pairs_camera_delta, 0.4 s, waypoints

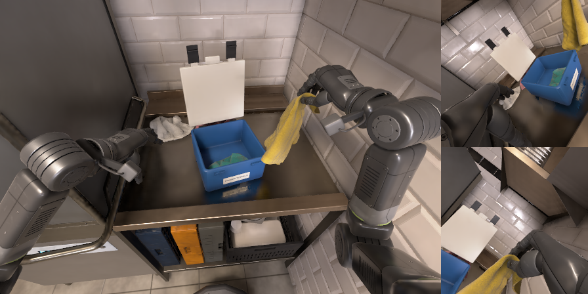R 210 -128 479, -17 4 98, -19 -98 1, 1, tips 15 38 125, 21 54 127, 3 53 126, -13 48 122, -27 49 110. L -192 32 513, 8 49 87, -27 85 -46, 96, tips 15 12 123, 21 -106 124, 4 -106 125, -13 -107 122, -28 -104 102. Base. Head -6 46. Camera 1476, 0 -70 -72

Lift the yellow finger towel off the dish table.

R: position x=-84 y=-35 z=-35 rotation rx=+7.8 ry=-11.9 rz=-7.0 grip=-1 thumb thumb_x=+5 thumb_y=+39 thumb_z=-21 index index_x=-3 index_y=-26 index_z=-12 middle middle_x=+1 middle_y=-12 middle_z=-7 ring ring_x=+1 ring_y=-2 ring_z=-1 little little_x=+0 little_y=+0 little_z=+0 | L: position x=+0 y=+0 z=+0 rotation rx=+0.0 ry=+0.0 rz=+0.0 | head pan=+0.1 tilt=+0.0
